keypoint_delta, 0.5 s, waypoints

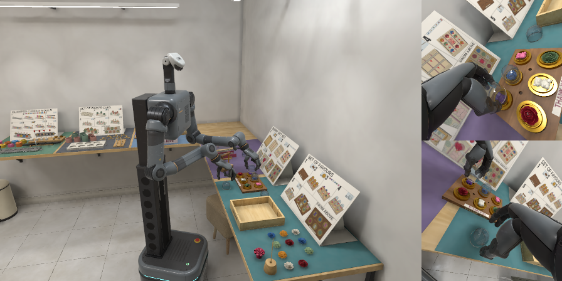R 83 796 1460, -1 100 -1, 100 1 -5, 64, tips 17 6 124, 27 87 125, 6 87 125, -13 41 67. L 266 800 1604, -1 100 1, -92 -1 39, 43, tips 17 -17 123, 26 -78 125, 6 -75 124, -14 -43 56. Base. Camera 871, 0 35 94, 100 1 0

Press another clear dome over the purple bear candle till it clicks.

R500500500495500500504500499t500500500i500501500m500500500r500500500 L497507502513501493485501505t502477495i499512498m500511497r500500500 B500500500
